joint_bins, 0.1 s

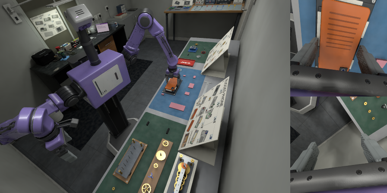R joints 157 85 55 116 44 154 -107, 370 -390 292, 0 0 -100, 97 -25 0, 94. L joints 155 14 -32 129 13 -25 -110, 332 431 45, 1 0 -100, 97 24 1, 86. Torso joints 714. Base. Camera 821 -306 801, -54 45 -71, 74 66 -14

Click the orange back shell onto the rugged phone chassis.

128 128 128 128 128 128 128 255 129 128 128 128 128 125 129 249 128 128 128 128
